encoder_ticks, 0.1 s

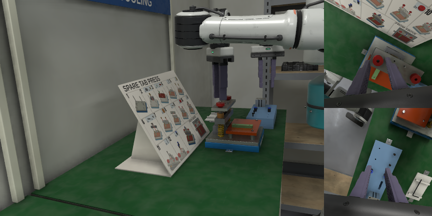R joints 101 71 -90 124 -82 96 -61, 360 -301 177, 0 0 -100, 91 42 0, 34. L joints 94 19 -83 98 95 -97 -51, 419 31 185, 0 0 -100, 75 -67 0, 39. Torso joints 335. Base. Camera -11 934 370, 59 -78 -22, -80 -60 -6
3193,2859,1019,3462,1119,3141,1353,34,3117,2260,1103,3167,3129,940,1463,39,335,0,0,2048

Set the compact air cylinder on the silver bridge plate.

3187,2868,1018,3451,1111,3139,1388,62,3118,2289,1109,3194,3134,934,1462,39,335,0,0,2048
